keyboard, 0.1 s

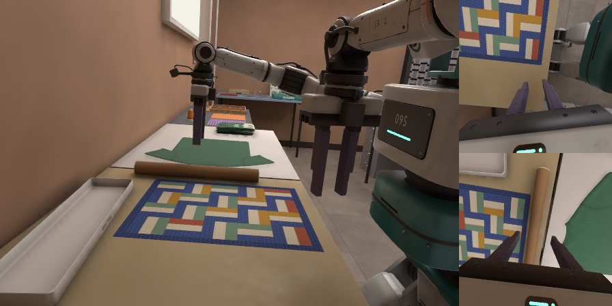R -84 218 985, -2 100 -1, 3 1 100, 84. L 195 198 543, 0 100 0, 98 0 22, 38. Base. Camera 353, 2 26 97, 100 -6 0

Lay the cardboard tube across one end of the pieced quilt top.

R> f18 s1 x8
